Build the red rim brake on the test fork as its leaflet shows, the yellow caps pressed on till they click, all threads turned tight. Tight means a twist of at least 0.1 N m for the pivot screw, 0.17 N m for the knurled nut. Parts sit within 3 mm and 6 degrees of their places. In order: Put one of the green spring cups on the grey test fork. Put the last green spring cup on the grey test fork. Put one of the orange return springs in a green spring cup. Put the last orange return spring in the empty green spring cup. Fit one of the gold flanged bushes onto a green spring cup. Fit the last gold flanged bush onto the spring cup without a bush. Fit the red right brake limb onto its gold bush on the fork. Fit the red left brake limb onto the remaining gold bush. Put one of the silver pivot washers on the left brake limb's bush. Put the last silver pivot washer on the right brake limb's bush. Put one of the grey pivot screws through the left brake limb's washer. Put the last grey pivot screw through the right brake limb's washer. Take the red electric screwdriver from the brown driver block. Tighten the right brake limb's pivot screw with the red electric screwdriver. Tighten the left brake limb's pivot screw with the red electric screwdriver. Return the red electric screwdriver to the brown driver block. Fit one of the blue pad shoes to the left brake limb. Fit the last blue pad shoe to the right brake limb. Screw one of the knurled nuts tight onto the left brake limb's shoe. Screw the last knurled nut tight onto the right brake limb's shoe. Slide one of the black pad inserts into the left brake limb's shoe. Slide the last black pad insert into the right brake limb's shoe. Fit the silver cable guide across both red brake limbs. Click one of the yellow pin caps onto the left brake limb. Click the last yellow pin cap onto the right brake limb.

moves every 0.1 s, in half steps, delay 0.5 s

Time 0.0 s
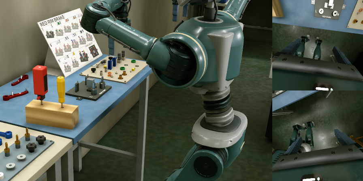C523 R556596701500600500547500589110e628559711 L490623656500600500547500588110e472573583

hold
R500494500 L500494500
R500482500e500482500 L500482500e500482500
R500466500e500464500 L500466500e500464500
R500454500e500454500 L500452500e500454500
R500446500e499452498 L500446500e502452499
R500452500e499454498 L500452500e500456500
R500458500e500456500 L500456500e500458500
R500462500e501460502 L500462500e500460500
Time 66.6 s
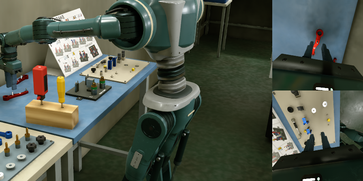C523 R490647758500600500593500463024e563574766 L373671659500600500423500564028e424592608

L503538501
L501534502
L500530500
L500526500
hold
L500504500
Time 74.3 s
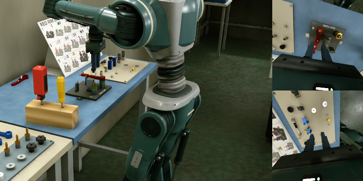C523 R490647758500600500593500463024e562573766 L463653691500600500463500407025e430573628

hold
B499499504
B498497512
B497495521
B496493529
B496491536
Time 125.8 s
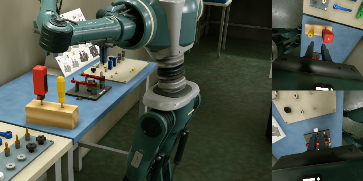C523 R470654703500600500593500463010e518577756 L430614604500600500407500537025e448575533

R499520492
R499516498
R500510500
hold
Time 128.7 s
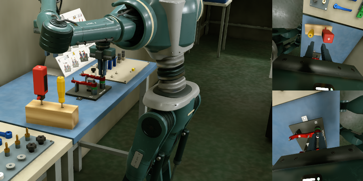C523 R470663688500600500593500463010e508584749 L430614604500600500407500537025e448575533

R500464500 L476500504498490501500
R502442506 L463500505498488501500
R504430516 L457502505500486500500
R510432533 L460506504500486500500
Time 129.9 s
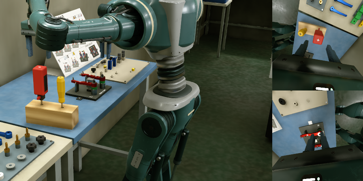C523 R473645699499600500593501463020e519573756 L418616606500600500403500524062e444575536

R530500607
R526500604
R527500599
R524500583
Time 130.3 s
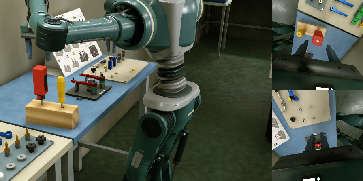C523 R479644720500600500593500463020e538573764 L418618606500600500403500524062e444575536

R517502562
R509508537
R504516520
R501518508
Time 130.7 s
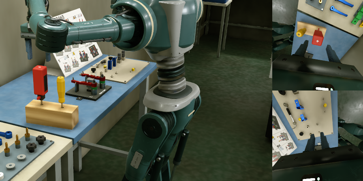C523 R486644746500600500593500463020e558575767 L418618606500600500403500524062e444576536

hold
hold
hold
hold
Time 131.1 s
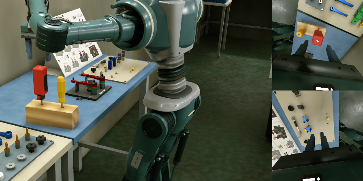C523 R490645757500600500593500463020e563576767 L418618606500600500403500524062e444576536

L501518497501500502500
L500536496
L502544495503500501500
L501546497e510502492
L501548497
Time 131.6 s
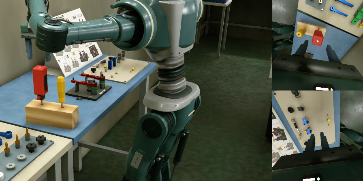C523 R490647758500600500593500463020e563576767 L418618606500600500403500524062e444576536

L500546500
L500548500
L500546500
L500540500
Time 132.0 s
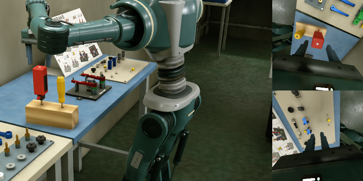C523 R490647758500600500593500463020e563576767 L418624605499600501403499524062e445577535

L500532500
L500518500
hold
hold
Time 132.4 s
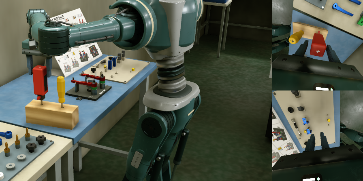C523 R490647758500600500593500463020e563576767 L418635605499600501403499524062e446578534

L500500500500500500460
L500500500500500500460
L500500500500500500460
L501500502500500500460
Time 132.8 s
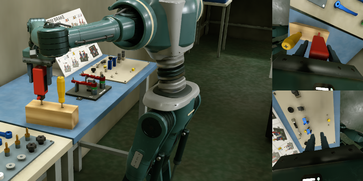C523 R490647758500600500593500463020e563576767 L418642605499600501403499524062e446579535

L501500502500500500460
L500500500500500500490
L500500500500500500490
L500500500500500500490
hold
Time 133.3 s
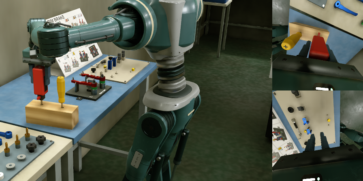C523 R490647758500600500593500463020e563576767 L418642605499600501403499524043e446579535

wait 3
L500476500
L500448500
L500424500
L502412504
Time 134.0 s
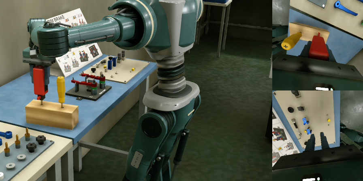C523 R490647758500600500593500463020e563576767 L418642605499600501403499524042e446579535

L505418511
L511434521
L522456536500502500500
L532474550e472480531
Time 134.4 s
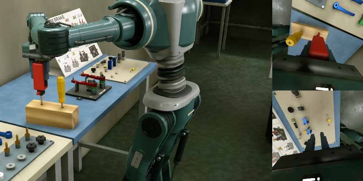C523 R490647758500600500593500463020e563576767 L418635605499600501403499524042e446579535

L541488567500504500500
L549496579
L554500588500504500500
L557498593502506499500
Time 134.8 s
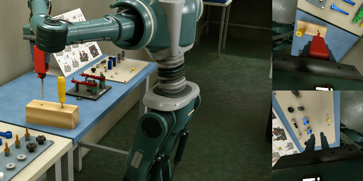C523 R490647758500600500593500463020e563576767 L420619608499600501403499524042e444576536

L560498596502506499500
L562498595500504500500e459476608
L560498596500504500500e467474612
L560498596500504500500e475480617
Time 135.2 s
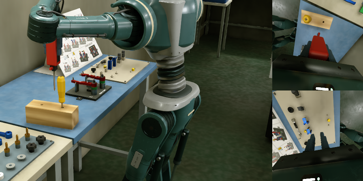C523 R490647758500600500593500463020e563576767 L429617623499600500403499526042e436572546

L560498596502504499500e486482617
L560498596502506499500e498482618
L560498596500506500500
L559496594500504500500
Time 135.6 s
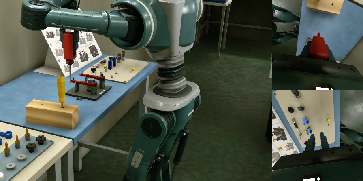C523 R490647758500600501593500463020e563576767 L442617643499600500405499530042e426568567

L556496591500504500500
L550498583502504499500
L541500565502504499500
L528502547
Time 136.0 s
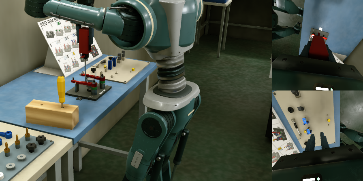C523 R490647758500600501593500463020e562576767 L456617664499600500406499533042e423564593

L515508524
L504512509
L499510503
L501506502
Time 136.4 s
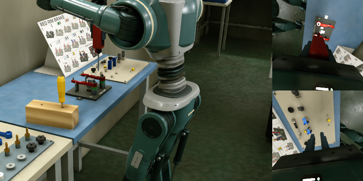C523 R490647758500600500593500463020e563576767 L469617684499600500407500536042e429562620

hold
hold
hold
hold
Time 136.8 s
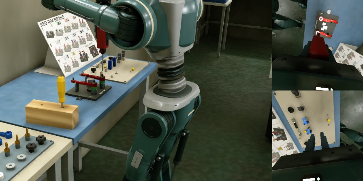C523 R490647758500600500593500463020e563576767 L471619687500600500407500537042e430563624

hold
L499504498
L497512499
L499518498
L500518500
L500510500
L500502500
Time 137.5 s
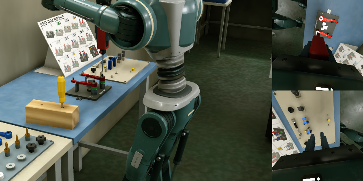C523 R490647758500600500593500463020e563576767 L471620688500600500407500537042e430564624

hold
hold
L500502500
L500508500
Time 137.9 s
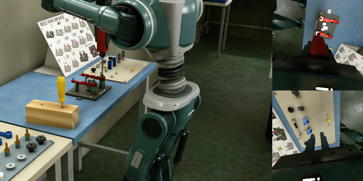C523 R490647758500600500593500463020e563576767 L470624687500600500407500537042e430566624

L500510500
L500512500
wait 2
L500514500
hold
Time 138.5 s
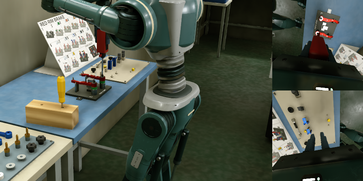C523 R490647758500600500593500463020e563576767 L471624687499600500407499537042e430566624

hold
L500512500
hold
hold
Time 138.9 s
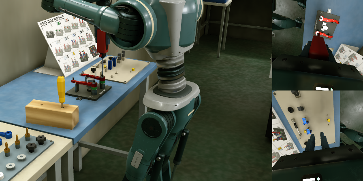C523 R490647758500600500593500463020e563576767 L471624687500600500407499536042e430566624

L499512498
hold
L500512500
L500512500
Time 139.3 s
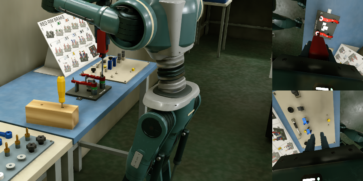C523 R490647758500600500593500463020e563576767 L471624688499600500407499536042e430566624

hold
hold
L500514500
hold
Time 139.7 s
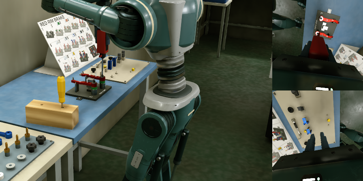C523 R490647758500600500593500463020e563576767 L471625687499600500407499537042e430566624

L500512500
hold
L499512498
hold
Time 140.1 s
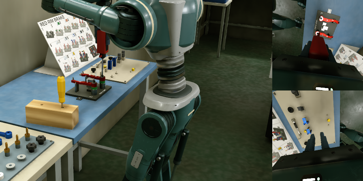C523 R490647758500600500593500463020e563576767 L471625687499600500407499536042e430566624

L500512500
L500514500
hold
hold
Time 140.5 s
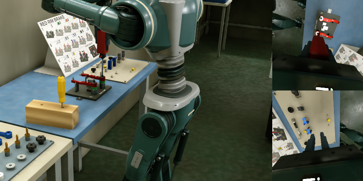C523 R490647758500600500593500463020e563576767 L471625687499600500407499537042e430566624

hold
hold
hold
hold
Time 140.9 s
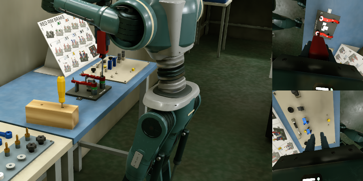C523 R490647758500600500593500463020e563576767 L471625687499600500407499537042e430567624

L500514500
hold
hold
hold
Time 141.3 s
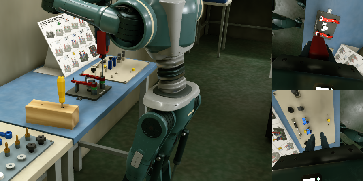C523 R490647758500600500593500463020e563576767 L471625687499600500406499535042e430567624

L500512500
hold
hold
hold
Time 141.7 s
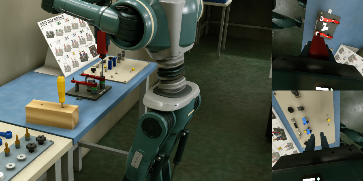C523 R490647758500600501593500463020e563576767 L471625687499600500406499534042e430567624

L500494500
L499476498
R500500500 L496460491500506500500
L493448479
L486444462498506501500
L482444447
L479488439496504502500
